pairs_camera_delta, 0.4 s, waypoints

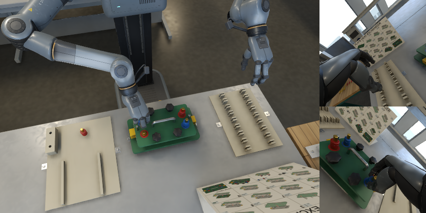R -70 50 788, -2 52 86, 44 77 -46, 16, tips 17 28 124, 25 61 125, 6 61 124, -14 43 57. L 333 -119 736, 3 66 75, -25 -72 64, 67, tips 16 -5 124, 27 -88 125, 6 -88 125, -13 -40 67. Base. Camera 803, 2 -52 -86

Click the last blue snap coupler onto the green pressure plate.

R: position x=+0 y=+8 z=+14 rotation rx=+0.4 ry=-0.2 rz=+0.2 grip=-15 thumb thumb_x=+3 thumb_y=+26 thumb_z=-9 index index_x=-1 index_y=-13 index_z=-5 middle middle_x=+0 middle_y=-12 middle_z=-5 ring ring_x=+0 ring_y=-1 ring_z=+1 | L: position x=+0 y=-1 z=+1 thumb thumb_x=+0 thumb_y=+0 thumb_z=+0 index index_x=+0 index_y=+0 index_z=+0 middle middle_x=+0 middle_y=+0 middle_z=+0 ring ring_x=+0 ring_y=+0 ring_z=+0 | base forward=+0 left=+0 turn_left=+0.0
